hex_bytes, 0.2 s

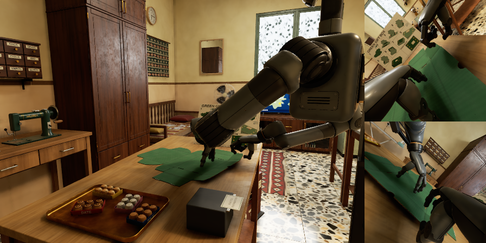R 285 354 1126, -31 94 17, -82 -35 44, 21, tips 17 21 108, 26 72 109, 6 44 75, -13 40 67. L 118 370 1101, -12 99 9, -51 2 -86, 95, tips 17 10 123, 28 -95 127, 6 -107 125, -18 -107 121. Camera 400, 0 15 99, 100 1 0

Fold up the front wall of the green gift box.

8017FF808800800801C928008008008008008008008008008008008005F37FD86E7CB8B578B00080080D7FA8057CD7F3800800800800800800
